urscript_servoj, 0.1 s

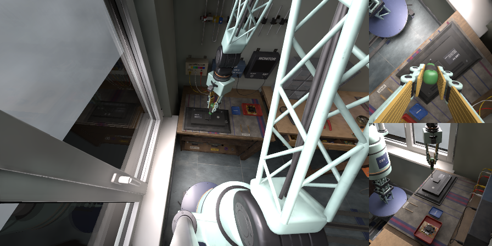R joints -8 32 129 0 18 -121, 600 81 249, 0 0 -100, 78 63 0, 31. Torso joints 211. Camera 49 216 882, 54 5 -84, 9 -100 0
servoj([-0.1405, 0.5630, 2.2598, 0.0024, 0.3152, -2.1166])
rq_move(211)
set_torso([0.211])

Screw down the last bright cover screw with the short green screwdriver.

servoj([-0.1402, 0.5640, 2.2560, 0.0028, 0.3235, -2.4759])
rq_move(255)
